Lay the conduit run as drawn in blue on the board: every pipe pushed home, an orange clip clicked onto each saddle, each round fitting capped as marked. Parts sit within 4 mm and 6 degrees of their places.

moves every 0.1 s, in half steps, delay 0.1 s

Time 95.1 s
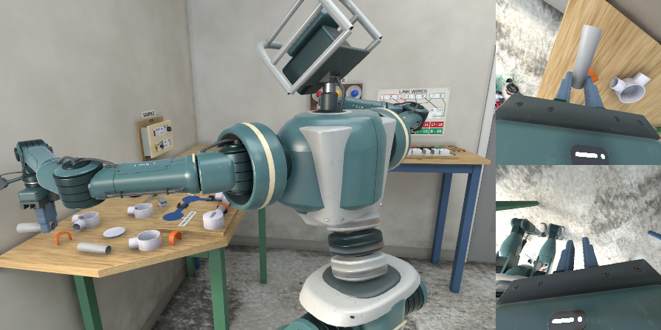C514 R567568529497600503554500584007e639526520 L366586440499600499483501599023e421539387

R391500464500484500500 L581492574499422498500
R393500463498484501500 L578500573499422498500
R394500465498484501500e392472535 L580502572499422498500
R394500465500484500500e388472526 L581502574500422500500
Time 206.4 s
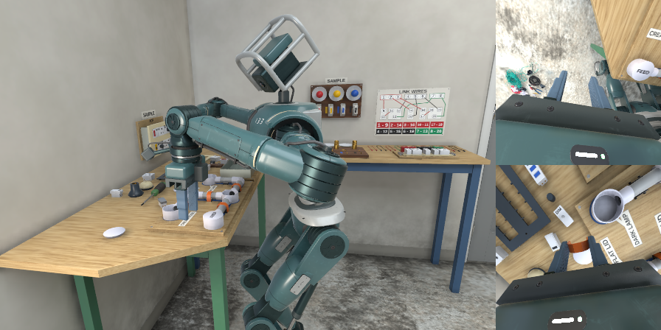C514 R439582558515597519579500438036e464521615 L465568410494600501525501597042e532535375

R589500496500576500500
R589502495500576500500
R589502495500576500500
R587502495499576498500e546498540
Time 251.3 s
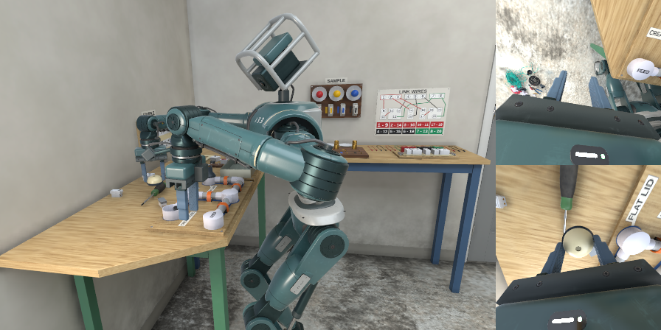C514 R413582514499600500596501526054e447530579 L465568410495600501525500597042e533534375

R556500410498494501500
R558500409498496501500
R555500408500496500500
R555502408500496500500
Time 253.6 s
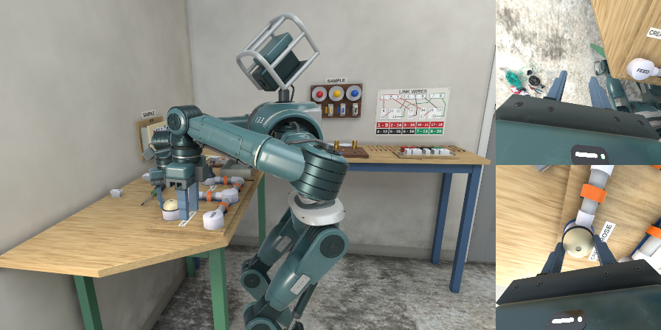C514 R436590475499600499594501533054e448534550 L466568410494600501525500597042e533534375

hold
R500532500500500500500
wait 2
R502520504
R501510506
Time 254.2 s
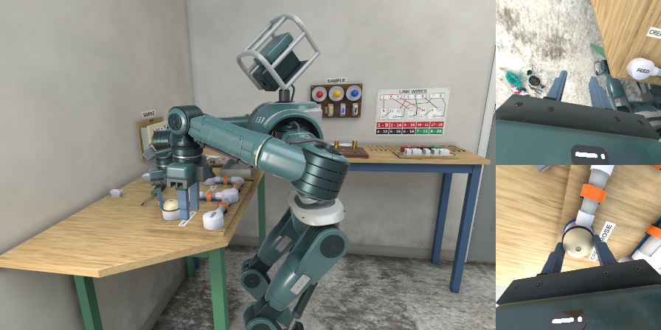C514 R436590475499600499594501533054e448534550 L466568410494600501525500597042e533534375

R501506506
R500502504500500500514
R501502502
hold
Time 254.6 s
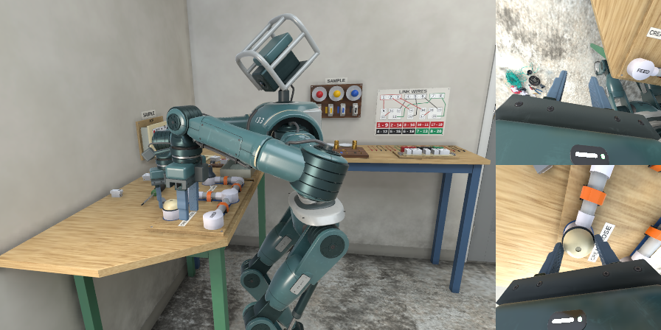C514 R436590476500600499594501533068e448534551 L465568410495600501525500597042e533534375

hold
hold
hold
R500484500
R501468502
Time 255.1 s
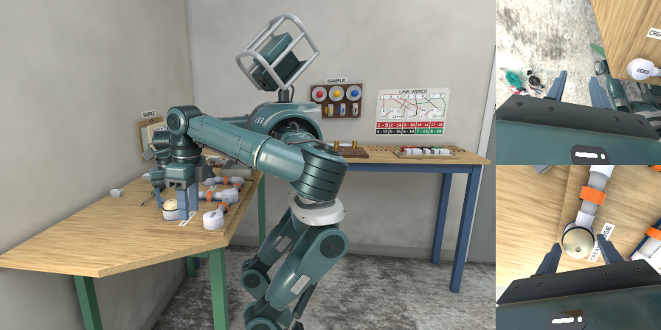C514 R437589476500600499594501533068e448533551 L465568410495600501525500597042e533534375

R502456517500494500500
R505454538500486500500
R509462569502474499500
R511474595502464499500
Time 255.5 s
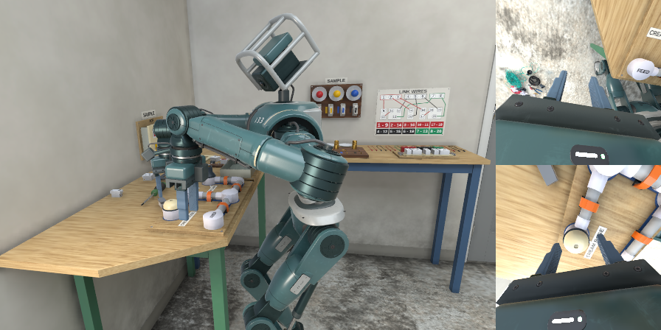C514 R438580484500600499590501543068e447529559 L465568410495600501525500597042e533534375

R512484607502460499500
R513488609503460501500
R514490611503458501500
R513490609502458499500
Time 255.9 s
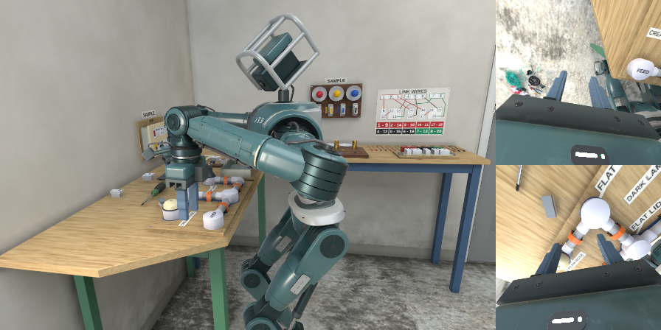C514 R440577507499600500574501568068e448528582 L465568410495600501525500597042e533534375

R512490610502458499500e531496605
R513490609503460501500
R514492611503460501500
R514490611502458499500
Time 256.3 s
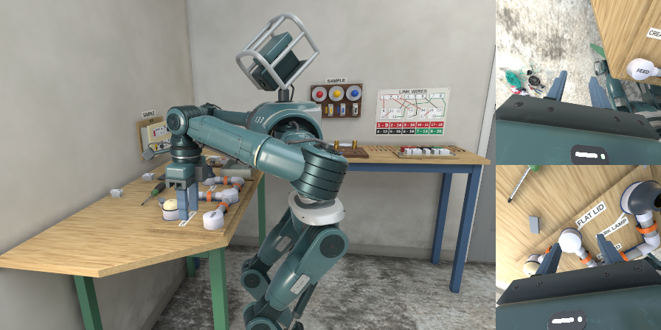C514 R443575531497600500550501587068e456528605 L465568410495600501525500597042e533534375

R513490609502458499500
R513490609503458501500
R513490609503460501500
R513490609501460502500
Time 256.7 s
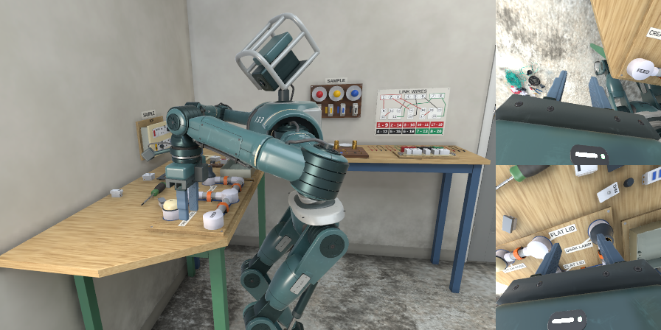C514 R446572554496600500521501598068e472530624 L465568410495600501525500597042e533534375

R514490607500460500500
R514490607500458500500
R512490607503458501500
R514490607503458501500
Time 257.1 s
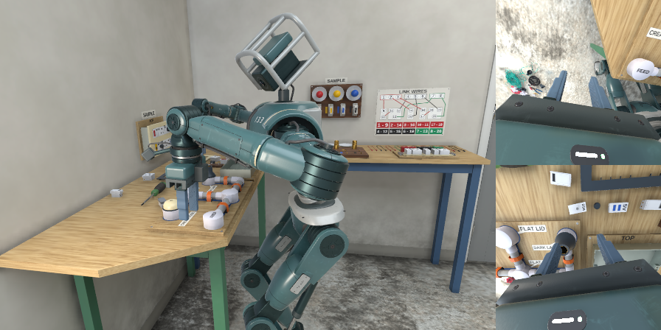C514 R449570578495600499490501600068e493533638 L465568410495600501525500597042e533534375

R512490603501460502500
R513490594500464500500
R508492572500472500500
R505496547500482500500
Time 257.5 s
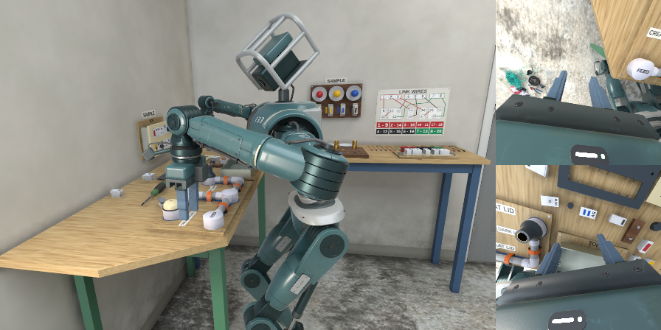C514 R451568597495600497465501594068e511534643 L465568410495600501525500597042e533534375

R503498521
hold
hold
hold
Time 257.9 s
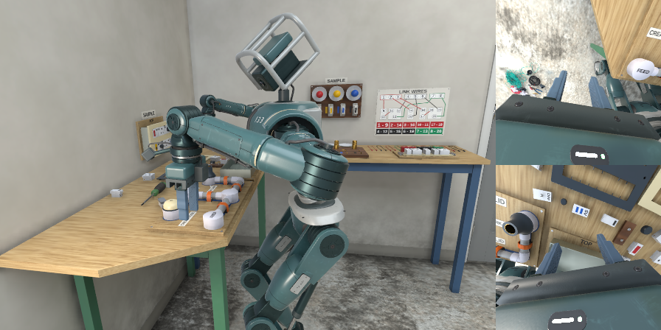C514 R452568600495600497462500593068e513534644 L465568410495600501525500597042e533534375

hold
hold
hold
hold
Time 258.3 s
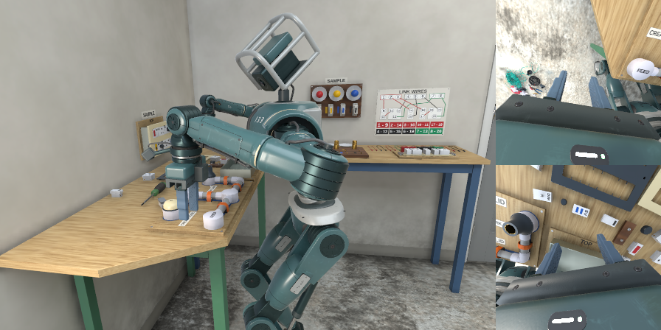C514 R452568600495600498462500593068e513534644 L465568410495600501525500597042e533534375

hold
hold
hold
hold
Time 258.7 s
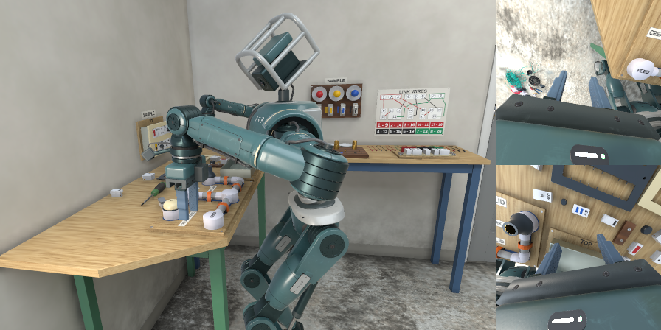C514 R451568600495600498462500593068e513534644 L465568410495600501525500597042e533534375

done
